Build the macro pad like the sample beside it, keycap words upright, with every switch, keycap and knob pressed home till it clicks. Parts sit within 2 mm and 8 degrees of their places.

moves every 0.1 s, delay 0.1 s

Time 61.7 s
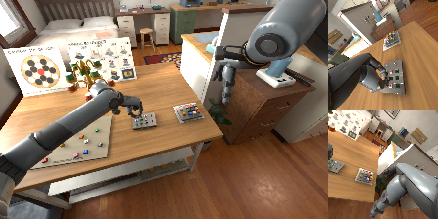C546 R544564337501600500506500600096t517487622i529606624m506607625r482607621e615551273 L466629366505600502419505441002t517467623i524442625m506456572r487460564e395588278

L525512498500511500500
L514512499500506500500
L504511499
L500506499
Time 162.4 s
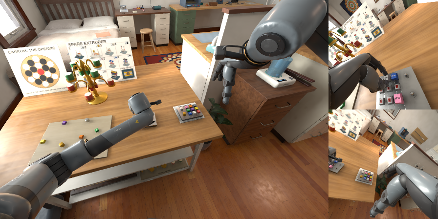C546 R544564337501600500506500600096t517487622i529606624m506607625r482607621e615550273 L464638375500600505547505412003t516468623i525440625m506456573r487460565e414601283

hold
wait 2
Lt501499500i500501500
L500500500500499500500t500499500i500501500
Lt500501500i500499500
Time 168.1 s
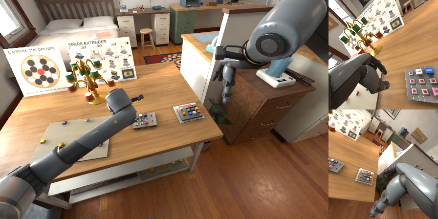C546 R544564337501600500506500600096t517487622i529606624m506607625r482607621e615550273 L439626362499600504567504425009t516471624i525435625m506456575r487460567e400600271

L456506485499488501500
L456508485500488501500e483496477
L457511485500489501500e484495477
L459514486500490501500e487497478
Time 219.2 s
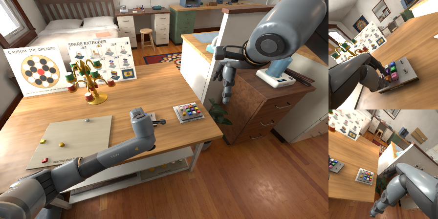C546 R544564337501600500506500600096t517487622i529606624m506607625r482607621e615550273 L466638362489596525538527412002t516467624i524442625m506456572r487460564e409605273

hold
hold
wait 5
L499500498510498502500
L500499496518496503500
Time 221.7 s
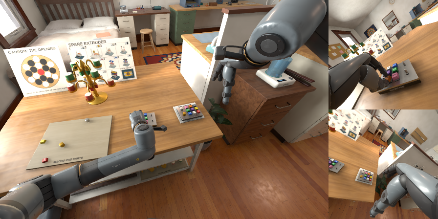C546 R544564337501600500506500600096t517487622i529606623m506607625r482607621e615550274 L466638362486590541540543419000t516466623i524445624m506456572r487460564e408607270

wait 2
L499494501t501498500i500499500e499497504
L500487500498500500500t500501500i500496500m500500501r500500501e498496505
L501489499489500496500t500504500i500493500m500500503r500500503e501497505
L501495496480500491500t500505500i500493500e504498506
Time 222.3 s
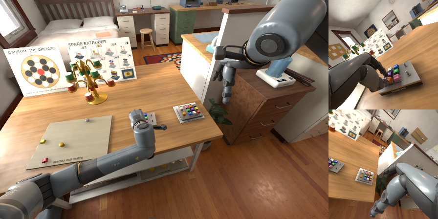C546 R544564337501600500506500600096t517487622i529606624m506607625r482607621e615550273 L466635361486591538541540418001t517467623i524442624m506456572r487460564e408606271

L502497494475500489500
L501498495476500490500
L501499497485501494500
hold
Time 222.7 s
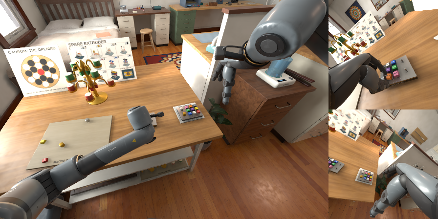C546 R544564337501600500506500600096t517487622i529606624m506607625r482607621e615550273 L467634358501600506544505410008t517471623i525437624m506456575r487460566e410606274

hold
hold
hold
hold
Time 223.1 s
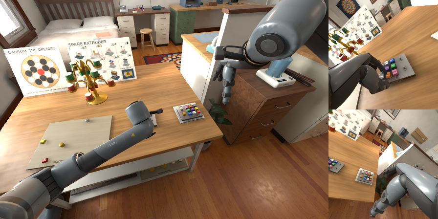C546 R544564337501600500506500600096t517487622i529606624m506607625r482607621e615550273 L467634358501600504543503410008t517471623i525437624m506456575r487460566e411606274

hold
hold
L498502500500507500500
L497503501500514500500
L497502501500514500500
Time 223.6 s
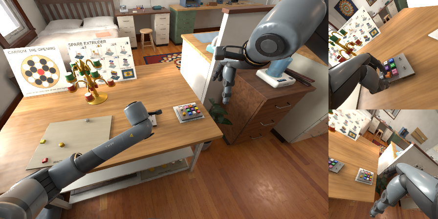C546 R544564337501600500506500600096t517487622i529606624m506607625r482607621e615550273 L466635358501600504534503406008t517471623i525437624m506456575r487460566e407605273

L498502501500510500500
L499504500500505500500
L500505500
L501503499500494500500
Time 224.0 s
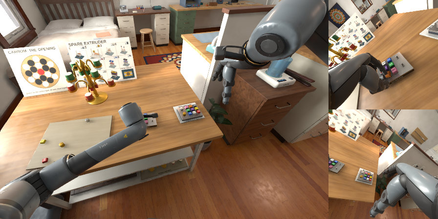C546 R544564337501600500506500600096t517487622i529606624m506607625r482607621e615550273 L466636358502600504525503403008t517471623i525437624m506456575r487460566e405604271

L502502499500488500500i500499501
L503502499500485500500e513505507
L503502499499484500500
L503502500499485500500
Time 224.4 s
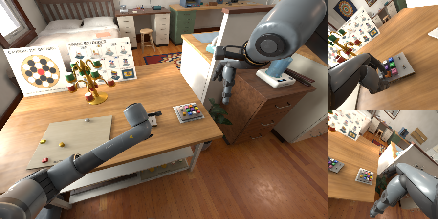C546 R544564337501600500506500600096t517487622i529606624m506607625r482607621e615550273 L467636358501600504544503410008t517471623i525437625m506456575r487460566e410606274

L503502500500487500500
L502502500500492501500
hold
L500502500499499500500
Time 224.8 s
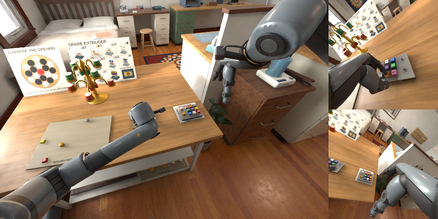C546 R544564337501600500506500600096t517487622i529606623m506607625r482607621e615550273 L468636358500600504554503416008t517471623i525437625m506456575r487460566e415607275

hold
Li500498500
hold
Li500498501
hold
L499502499
hold
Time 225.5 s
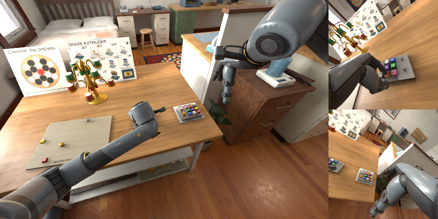C546 R544564337501600500506500600096t517487622i529606623m506607625r482607621e615550274 L468636358501600504555503416008t517471623i525436625m506456575r487460566e415607275

hold
L499498500
L499495500500500501500
L500496501506502502500
L501499501512504503500i500501499
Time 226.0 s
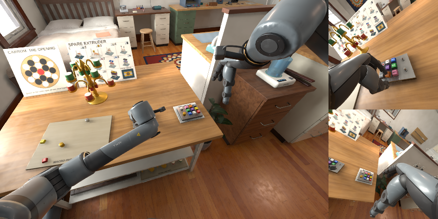C546 R544564337501600500506500600096t517487622i529606623m506607625r482607621e615550273 L467634358500600505554504416009t517471623i525435626m506456575r487460566e414607275

L502502500514505504500
L502503500514505505500
L501503501514505505500
L501503501515505504500
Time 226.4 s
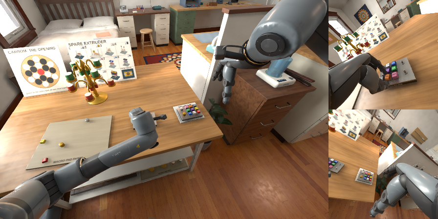C546 R544564337501600500506500600096t517487622i529606624m506607625r482607621e615550273 L468635359494596526547526415008t517471623i525437625m506456575r487460566e410607271

L501504500515505504500e490497493
L501504500513505504500e491496495
L501503501508503502500
L500503501
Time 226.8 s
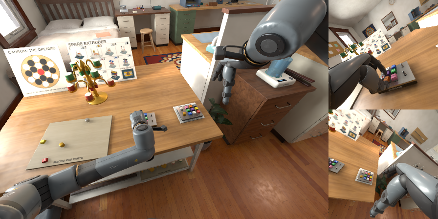C546 R544564337501600500506500600096t517487622i529606623m506607625r482607621e615550273 L468637360491589545539545419008t517471623i525437625m506456575r487460566e406606269

L500503501
hold
hold
hold
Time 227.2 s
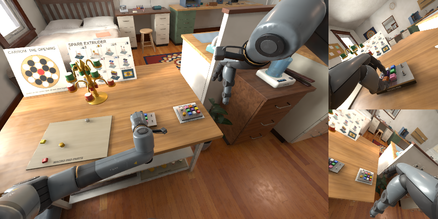C546 R544564337501600500506500600096t517487622i529606624m506607625r482607621e615550273 L468637361492588546539545420008t517471623i525437625m506456575r487460566e407606269

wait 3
L500500501
L499500503
L499500503
hold
hold
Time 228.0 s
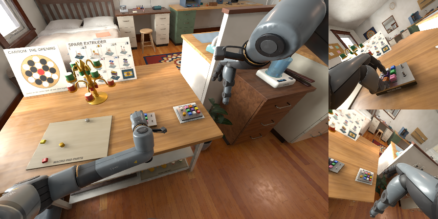C546 R544564337501600500506500600096t517487622i529606624m506607625r482607621e615550273 L468638361492588546539545420008t517471623i525437625m506456575r487460566e407606269

L500500500
hold
hold
hold
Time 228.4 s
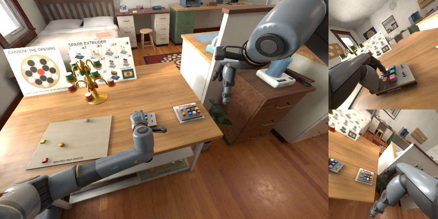C546 R544564337501600500506500600096t517487622i529606623m506607625r482607621e615550273 L468638362492588546539545420008t517471623i525437625m506456575r487460566e407606269

hold
hold
L500500501
hold
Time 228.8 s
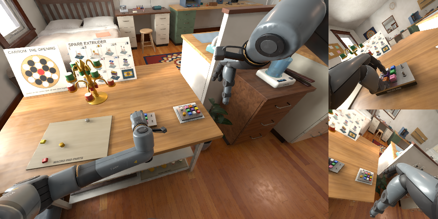C546 R544564337501600500506500600096t517487622i529606624m506607625r482607621e615550273 L468638362492588546539545420008t517471623i525437625m506456575r487460566e407606269

hold
hold
hold
hold
hold
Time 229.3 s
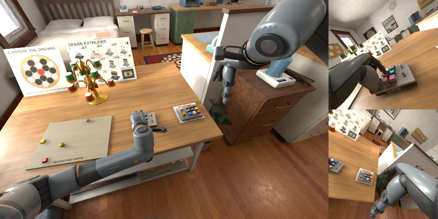C546 R544564337501600500506500600096t517487622i529606623m506607625r482607621e615550273 L468638362492588546539545420008t517471623i525437625m506456575r487460566e407606269

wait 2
L500499498
L500498496499500500500
L499497497494500499500
L498496498488500497500
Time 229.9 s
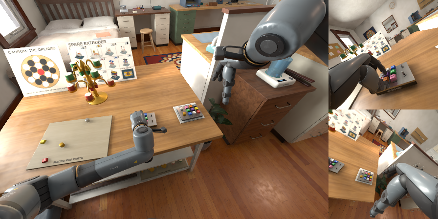C546 R544564337501600500506500600096t517487622i529606623m506607625r482607621e615550273 L468637361492590543539542418008t517471623i525437625m506456575r487460566e407606269

L498496499486500497500
L498497498486500497500e501496508
L498497498485500497500
L498496499485500497500
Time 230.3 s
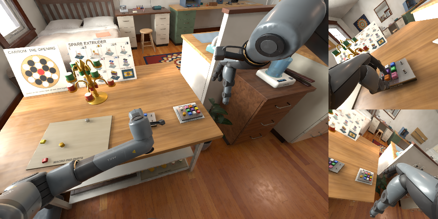C546 R544564337501600500506500600096t517487622i529606624m506607625r482607621e615550273 L467636359497597522541521411008t517471623i525437625m506456575r487460566e407605272

L498497498485500496500
L498497498487500497500
L499498499492500498500
hold
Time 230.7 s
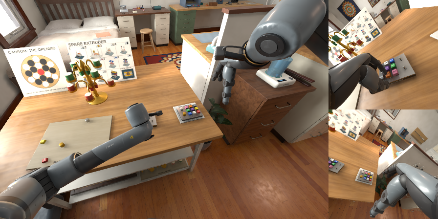C546 R544564337501600500506500600096t517487622i529606624m506607625r482607621e615550273 L467635358501600504541503409008t517471623i525437625m506456575r487460566e409604274

hold
hold
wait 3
L500506500
L500512500500499500500
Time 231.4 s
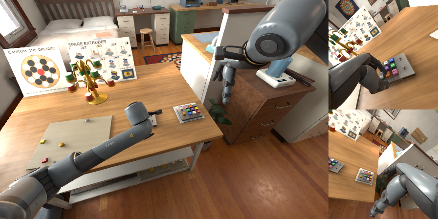C546 R544564337501600500506500600096t517487622i529606624m506607625r482607621e615550273 L467635358501600504541503409008t517471623i525437625m506456575r487460566e409605274

L500514500
L500517498
L500518498
Li500497502
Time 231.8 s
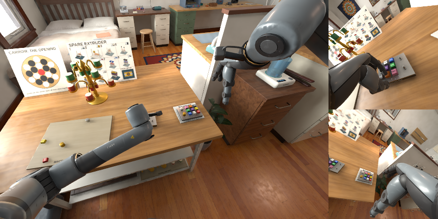C546 R544564337501600500506500600096t517487622i529606624m506607625r482607621e615550274 L467637359502600507542505409007t517471623i525439623m506456575r487460566e409605274

hold
Li500495502
Li500494502
Li500494503
Li500494503
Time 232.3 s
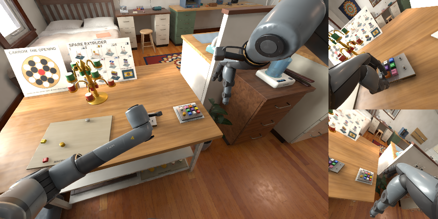C546 R544564337501600500506500600096t517487622i529606623m506607625r482607621e615550274 L467637360502600507542506410007t517471623i525439624m506456575r487460566e409605274

Li500493503
L500515498i501492502
L500508498i501491502
L500499499i501491502e499497505
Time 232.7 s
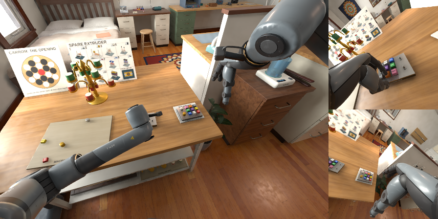C546 R544564337501600500506500600096t517487622i529606624m506607625r482607621e615550274 L467636359502600506542505409008t517471623i525437625m506456575r487460566e409605274

L500493501
L498487501
L491482496499503500500i499504499
L481482491500507500500i499506498
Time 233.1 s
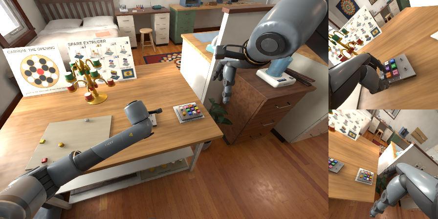C546 R544564337501600500506500600096t517487622i529606623m506607625r482607621e615550273 L465631357501600504540503409011t517471623i525431626m506456575r487460566e407603274

L468487486500512500500
L457491482500515500500
L452494480500516500500e452472456
L451496479500517500500
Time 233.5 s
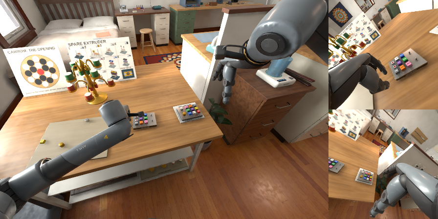C546 R544564337501600500506500600096t517487622i529606624m506607625r482607621e615550273 L448627350502600504520503402009t517471623i525436625m506456575r487460566e389595259

L452498479500517500500
L453499479500517500500
L452500479500517501500
L452501479500517501500
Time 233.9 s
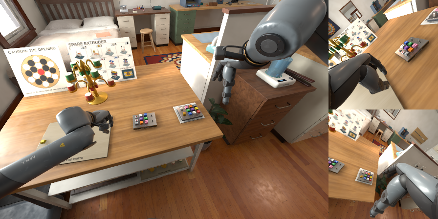C546 R544564337501600500506500600096t517487622i529606624m506607625r482607621e615550273 L427626341502600504494504400009t517471623i525436625m506456575r487460566e375577238

L452502479499517500500
L452503479499517500500
L452504479500517500500e498466474
L452504479500517500500e501477478
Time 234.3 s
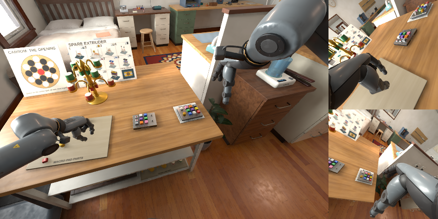C546 R544564337501600500506500600096t517487622i529606624m506607625r482607621e615550273 L407628331503600503468504405009t517471623i525436625m506456575r487460566e372558224

Re499503501 L452504478500517500500e502488482
L452505478500517500500e503502484
L453507479499517500500e504517487
L454508479499518500500e504521493
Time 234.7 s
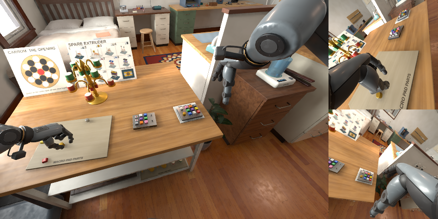C546 R544564337501600500506500600096t517487622i529606623m506607625r482607621e615551274 L385630322503600503446504416009t517471623i525436625m506456575r487460566e373558216

L455510478499518500500e503520500
L457511479499517500500e501515506
L465514483499514499500e500512510
L474516488499511499500
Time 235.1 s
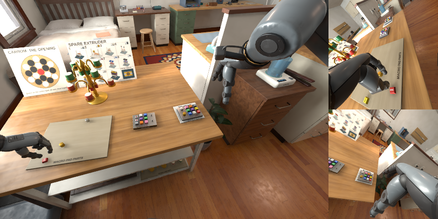C546 R544564337501600500506500600096t517487622i529606624m506607625r482607621e615551274 L367634314504600502427505432009t517471623i525436625m506456575r487460566e374566218

L487514493
L496511498500502501500
L500507500
hold
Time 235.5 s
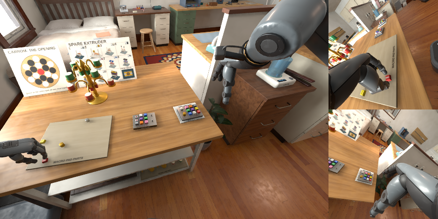C546 R544564337501600500506500600096t517487622i529606623m506607625r482607621e615551274 L363639312504600502424505436009t517471623i525436625m506456575r487460566e374568220

hold
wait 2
L503503502
L506507505
L505509504500501500500
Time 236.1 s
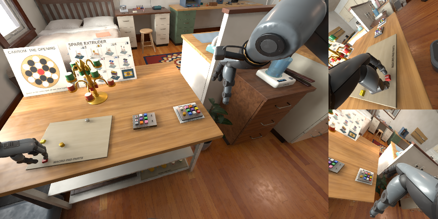C546 R544564337501600500506500600096t517487622i529606623m506607625r482607621e615551274 L364640313504600502424504436009t517471623i525436625m506456575r487460566e374569221

L501508501
L500505500
hold
Lt500501500
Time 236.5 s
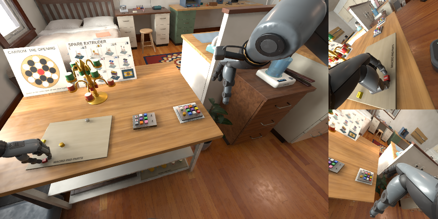C546 R544564337501600500506500600096t517487622i529606624m506607625r482607621e615551274 L365643314504600502423504436009t517471623i525436625m506456575r487460566e374570222

hold
L500502500t501499500i500502500
L500500500t500497500i500504500
L500499500i500504500
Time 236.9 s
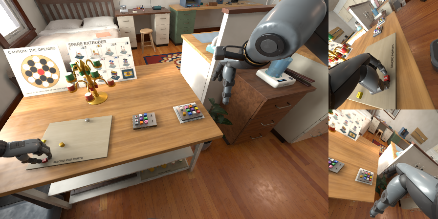C546 R544564337501600500506500600096t517487622i529606623m506607625r482607621e615551274 L365643314504600502423504436008t517471623i525437625m506456575r487460566e374570222

L500499500t500496500i500504500
Li500505500
Lt500501500i500501500
Lt500500499i500501499m500500499r500500499
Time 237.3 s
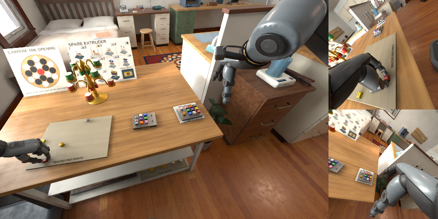C546 R544564337501600500506500600096t517487622i529606623m506607625r482607621e615551274 L365642314504600502423504436004t517469624i525441625m506456575r487460566e374570221

Lt501497499i500503499m500500498r500500498
L500499500
L500496500m500500498
L501493500500499500500r500500499
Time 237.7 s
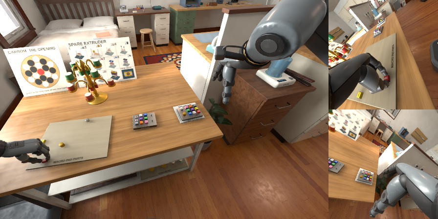C546 R544564337501600500506500600096t517487622i529606623m506607625r482607621e615551274 L365642314504600502423504436004t517469623i525441625m506456573r487460565e374570221

L506488503500497500500
L512485508500495500500e498488496
L523484516500491500500
L533485523500486500500
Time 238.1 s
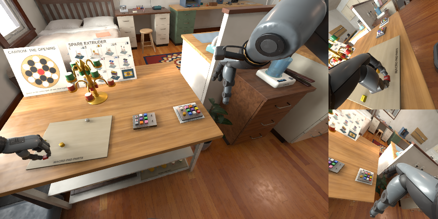C546 R544564337501600500506500600096t517487622i529606623m506607625r482607621e615551274 L371636317504600502429504430004t517469623i525441625m506456572r487460564e374566220

L539488526500483501500
L542490527500482501500e495476509
L543492528500482500500e494470517
Re499502500 L543494529501482500500e495473524
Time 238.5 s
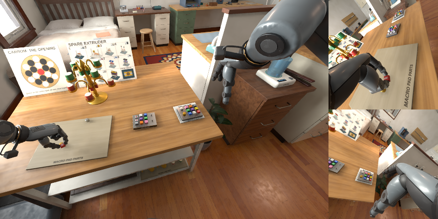C546 R544564337501600500506500600096t517487622i529606623m506607625r482607621e615551274 L388631329503600502450503414004t517469623i525441625m506456572r487460564e371555224

L543495529501482500500
L544495529501482500500
L544496528501482500500e502544517
L543496529502482500500
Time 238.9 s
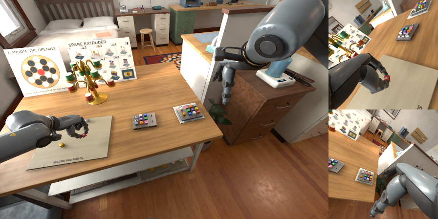C546 R544565337501600500506500600096t517487622i529606623m506607625r482607621e615552274 L407630341502600502475503403004t517469623i525441625m506456572r487460564e371558234

L544497529502481500500
L544498529501481500500
L544499529501482500500
L544499529501482500500
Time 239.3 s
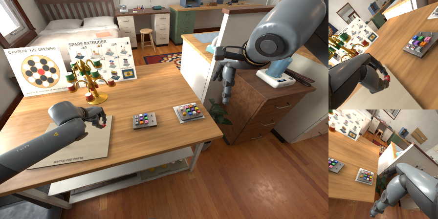C546 R544564337501600500506500600096t517487622i529606623m506607625r482607621e615552274 L426629354502600504502504400004t517469623i525441625m506456572r487460564e378582250

L544500528500482500500
L543501527500482500500
L543503527500483501500
L543505526500483501500
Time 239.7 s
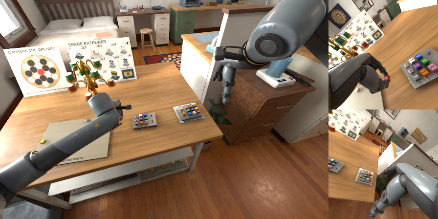C546 R544564337501600500506500600096t517487622i529606624m506607625r482607621e615552274 L445629367500600504530503405004t517469623i525441625m506456572r487460564e395595271

L536507522501486500500
L526510516501490500500t500498500
L513511508500494500500
L504510502
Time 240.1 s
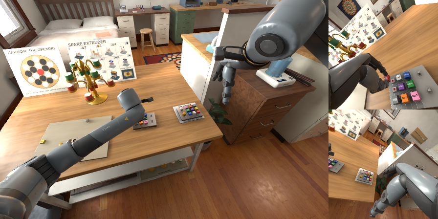C546 R544565337501600500506500600096t517487622i529606623m506607625r482607621e615552274 L457633374499600504545504411004t517469623i525441625m506456572r487460564e409599281

L499506500
L499503499
hold
hold
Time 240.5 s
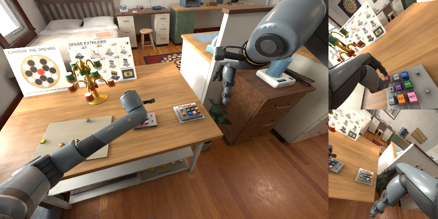C546 R544565337501600500506500600096t517487622i529606623m506607625r482607621e615552274 L457635374499600504545504411004t516469623i525441625m506456572r487460564e409600281

hold
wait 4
L501503500501500503500
L502506501502500506500
L502507501
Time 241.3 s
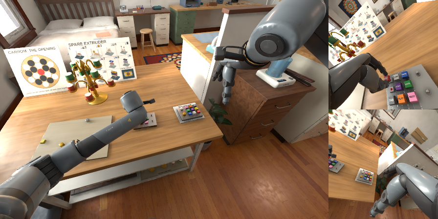C546 R544564337501600500506500600096t517487622i529606623m506607625r482607621e615552274 L457636374496600505545506411004t516469623i525441625m506456572r487460564e410600281

L500506500
L500504499
hold
hold
